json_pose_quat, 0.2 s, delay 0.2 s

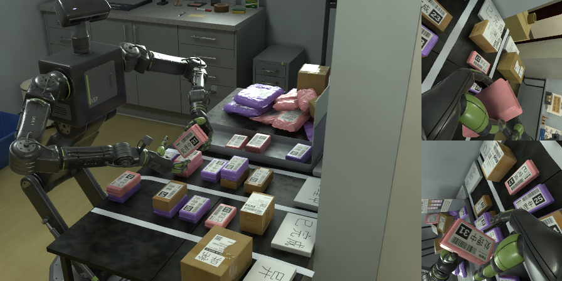R 456 -41 226, -9 100 1, 71 6 -70, 96, tips 15 -9 124, 24 103 125, 6 103 125, -10 40 66, -21 39 60. L 480 46 248, 9 -100 -1, -71 -7 70, 65, tips 14 -8 125, 24 -88 126, 7 -88 125, -10 -43 56, -22 -42 51. Base. Camera 1401 -1348 1073, -47 76 -45, 86 52 -2
{"right": {"position": [0.456, -0.041, 0.226], "rotation": [0.665, -0.638, -0.299, -0.245], "gripper": 0.096, "thumb": [0.015, -0.009, 0.124], "index": [0.024, 0.103, 0.125], "middle": [0.006, 0.103, 0.125], "ring": [-0.010, 0.040, 0.066], "little": [-0.021, 0.039, 0.060]}, "left": {"position": [0.480, 0.046, 0.248], "rotation": [0.636, 0.666, -0.245, 0.302], "gripper": 0.065, "thumb": [0.014, -0.008, 0.125], "index": [0.024, -0.088, 0.126], "middle": [0.007, -0.088, 0.125], "ring": [-0.010, -0.043, 0.056], "little": [-0.022, -0.042, 0.051]}, "base": [0.000, 0.000, 0.000]}

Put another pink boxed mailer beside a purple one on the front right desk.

{"right": {"position": [0.454, 0.006, 0.216], "rotation": [0.656, -0.643, -0.305, -0.252], "gripper": 0.084, "thumb": [0.015, -0.003, 0.124], "index": [0.024, 0.096, 0.125], "middle": [0.006, 0.096, 0.125], "ring": [-0.010, 0.040, 0.065], "little": [-0.021, 0.039, 0.059]}, "left": {"gripper": 0.050, "thumb": [0.017, -0.042, 0.118], "index": [0.023, -0.070, 0.125], "middle": [0.006, -0.069, 0.122], "ring": [-0.011, -0.042, 0.056], "little": [-0.021, -0.041, 0.051]}}
